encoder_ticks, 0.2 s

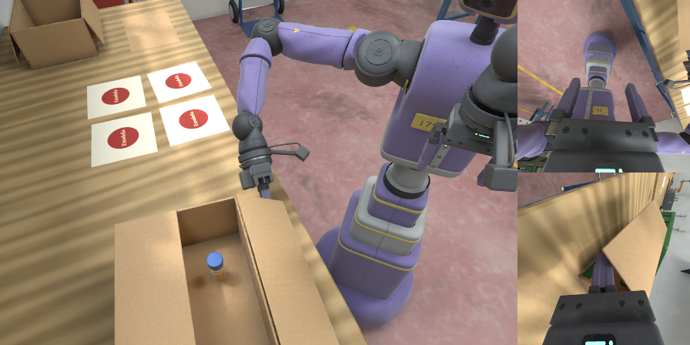R joints 56 96 -73 111 142 -23 21, 369 -275 73, 64 54 -54, 41 35 84, 0. L joints 119 10 -72 79 111 -115 78, 327 -11 280, 0 0 -100, 0 -100 0, 68. Torso joints 351. Camera 711 -131 645, -57 -27 -77, -40 91 -2
2681,3137,1217,3312,3669,1785,2292,0,3404,2159,1233,2948,3312,739,2935,68,351

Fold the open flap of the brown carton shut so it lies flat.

2693,3206,1269,3408,3648,1793,2380,0,3404,2159,1233,2947,3311,739,2935,68,351
